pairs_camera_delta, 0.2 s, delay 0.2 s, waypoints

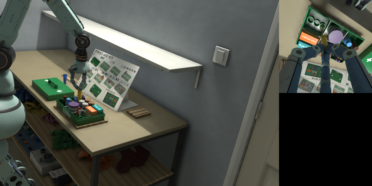R -313 -30 1527, -15 91 39, -61 -40 69, 3, tips 0 -11 147, 6 4 146, -8 5 146. Base. Camera 779, 14 -92 -38

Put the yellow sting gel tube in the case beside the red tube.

position x=+13 y=+68 z=-4 rotation rx=-1.0 ry=+1.4 rz=-0.2 grip=-3 thumb thumb_x=+0 thumb_y=+9 thumb_z=-4 index index_x=-3 index_y=-8 index_z=-3 middle middle_x=+0 middle_y=-5 middle_z=-1 | base forward=+0 left=+0 turn_left=+0.0
